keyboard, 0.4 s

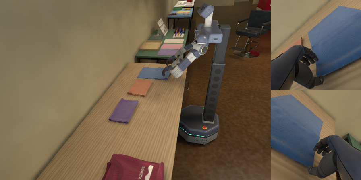R 353 926 1963, -12 99 4, -95 -13 30, 44, tips 15 18 125, 21 77 125, 4 76 125, -13 77 122, -28 79 109. L 277 925 1723, -12 99 4, 95 13 -29, 44, tips 15 -17 124, 21 -76 125, 4 -76 125, -13 -77 122, -28 -79 109. Base. Camera 1801, -5 54 84, 100 9 0

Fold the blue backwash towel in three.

R> a1 L> f1
